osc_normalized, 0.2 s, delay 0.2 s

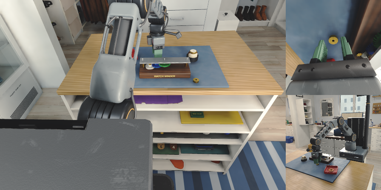R 583 -123 49, 0 0 -100, -98 -18 0, 38. Base. Camera -208 -115 503, 73 7 -68, 5 -100 -5

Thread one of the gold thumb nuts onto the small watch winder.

[0.000, 0.000, -0.077, 0.000, 0.000, 0.000, 0.19, 0.000, 0.000, 0.000]
